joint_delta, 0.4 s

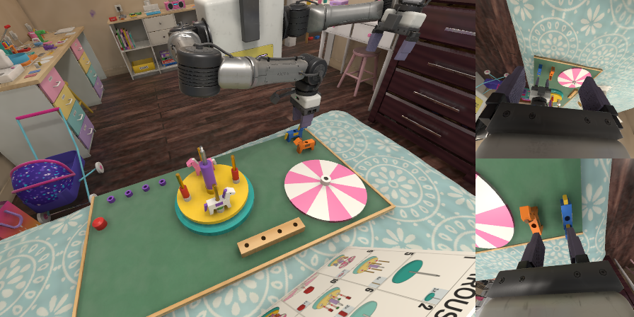R joints 94 9 -102 107 91 -79 11, 403 53 116, 0 -2 -100, -100 6 0, 40. L joints 88 69 -65 118 109 -99 -35, 419 321 290, 1 -24 -97, 100 4 0, 94. Torso joints 162. Base. Camera 926 -345 542, -70 20 -68, 36 93 -9

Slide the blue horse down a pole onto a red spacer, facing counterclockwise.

R483469491514476520553500 L493503497504494508498500 T506
